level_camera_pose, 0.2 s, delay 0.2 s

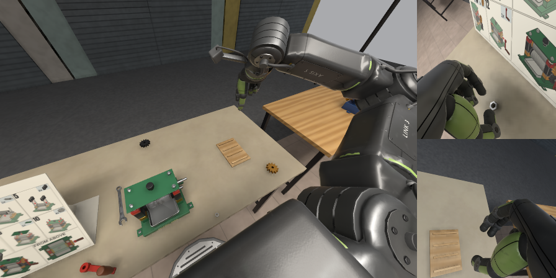R 111 267 424, -1 100 1, 12 -1 99, 38, tips 15 21 124, 23 74 125, 6 73 125, -10 40 66, -21 39 59. L -569 599 -88, 1 100 0, 97 -1 23, 13, tips 18 -27 106, 17 -67 108, 7 -43 74, -10 -40 66, -21 -39 60. Base. Head -28 47. Camera 1423, 0 73 68, 100 0 0
R528567356499600501512499599038t500500500i500500500m500500500r500500500l500500500 L358650228501600500597499523013t500500500i500500500m500500500r500500500l500500500 B500500500 E500500

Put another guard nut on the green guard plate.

Rm500501500 L357657227500600501599500516013i500501500m500500499
